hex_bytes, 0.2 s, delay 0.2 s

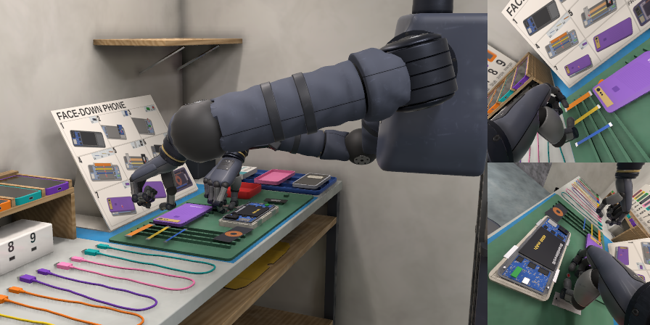R -40 439 1507, -1 100 -2, -47 -2 -88, 7, tips 17 31 106, 18 63 108, 6 43 74, -10 40 66, -22 39 59. L -189 377 1308, 0 100 0, 91 0 -41, 11, tips 18 -28 106, 18 -65 107, 6 -43 74, -10 -40 66, -21 -39 59. Base. Camera 1291, 0 20 98, 100 0 0

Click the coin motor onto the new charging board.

800800800800800800FFE8008008008107D3802800800800800800800800800800800800800800800800E1E800800800800800800800800800800800800800800800800800800
